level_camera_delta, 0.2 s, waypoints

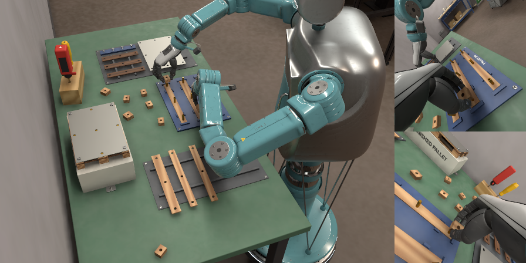R -121 962 1272, 0 100 0, -94 0 -34, 17, tips 15 29 125, 21 60 126, 4 62 125. L 14 960 1102, 0 100 0, 33 0 -94, 24, tips 15 -26 124, 21 -66 125, 4 -66 125. Base. Camera 1016, 0 70 71, 100 0 0

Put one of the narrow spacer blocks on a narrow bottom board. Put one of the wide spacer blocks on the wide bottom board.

R499501500500504500485t501514496i499490497m501496498 L499502501500500500485t501488497i500508498m500504499
